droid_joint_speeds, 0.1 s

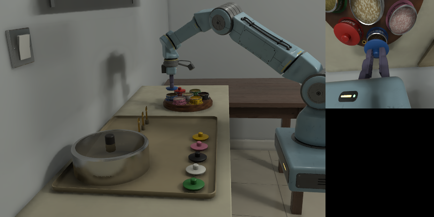R joints 25 52 -16 64 -7 77 -70, 605 -351 98, 1 1 -100, -11 99 1, 15. Torso joints 527. Base. Camera 369 1107 457, 18 -94 -30, -98 -18 -5

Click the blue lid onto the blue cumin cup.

[0.01, 0.07, 0.02, 0.05, 0.06, -0.14, 0.04, 1.00, -0.001, 0.000, 0.000, 0.00]
